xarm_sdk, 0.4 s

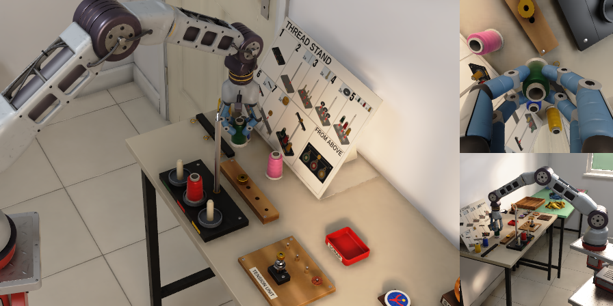R 569 -637 120, 0 -1 -100, 25 97 -1, 14, tips 19 -15 145, 18 15 145, -18 14 145, -18 -14 145. Camera -892 -281 1363, 73 -17 -66, -20 -98 3
arm.set_servo_cartesian([568.8, -636.5, 120.0, -179.4, 0.4, 165.4])
arm.set_gripper_position(95)
arm.move_thumb(18.5, -15.4, 145.3)
arm.move_index(18.4, 14.8, 145.1)
arm.move_middle(-18.4, 14.0, 145.0)
arm.move_ring(-18.4, -13.9, 145.4)

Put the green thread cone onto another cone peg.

arm.set_servo_cartesian([543.3, -539.3, 145.1, -179.9, 0.2, 163.3])
arm.set_gripper_position(0)
arm.move_thumb(18.1, -5.1, 141.3)
arm.move_index(18.4, -0.2, 138.8)
arm.move_middle(-18.4, -2.2, 138.3)
arm.move_ring(-18.4, 3.1, 138.5)
